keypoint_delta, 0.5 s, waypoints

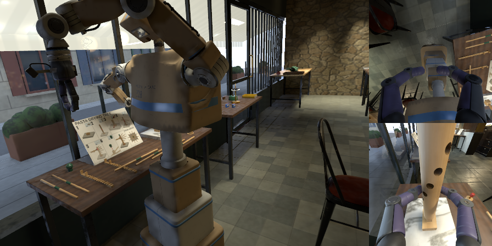R -259 347 1742, 60 32 73, 77 0 -63, 32, tips 0 -23 145, 0 26 146. L -351 123 649, 0 100 0, -68 0 73, 22, tips 0 20 130, 0 -19 130. Base. Camera 582, -2 28 96, 100 8 0

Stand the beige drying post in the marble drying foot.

R500507500510500491488500510t500523490i500464483 L500500500497500503503500496t500500499i500500500 B500500500
